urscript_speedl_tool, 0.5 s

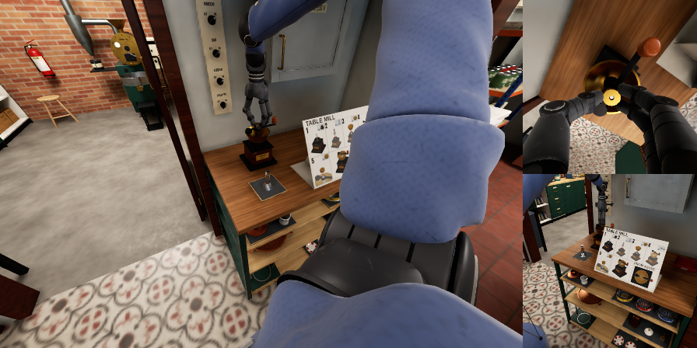R -22 359 793, -1 100 0, 82 0 -57, 21, tips 0 -22 176, 15 21 178, -15 21 178. Base. Head -46 40. Camera 577, 0 65 76, 100 0 0

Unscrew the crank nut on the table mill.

speedl(in_tool([-0.003, 0.001, -0.001, -0.01, 0.01, -1.93]), a=5)
rq_move(246)
set_thumb([0.000, 0.000, 0.000])
set_index([0.000, 0.000, 0.000])
set_middle([0.000, 0.000, 0.000])
set_base([0.000, 0.000, 0.000])
set_head([0.00, 0.00])
